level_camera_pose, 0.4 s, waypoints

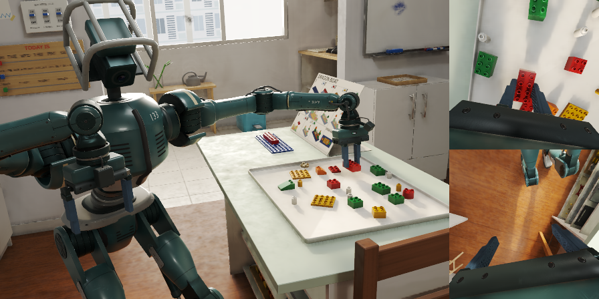R -275 376 775, 0 100 0, 72 0 70, 110. L 397 509 1338, 3 99 -12, -96 0 -27, 31. Base. Camera 558, -2 31 95, 100 7 0
R431594444500600500572500570110 L599627584503599488404500473031 B500500500

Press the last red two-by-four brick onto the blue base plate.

L582622615504599488403500475001
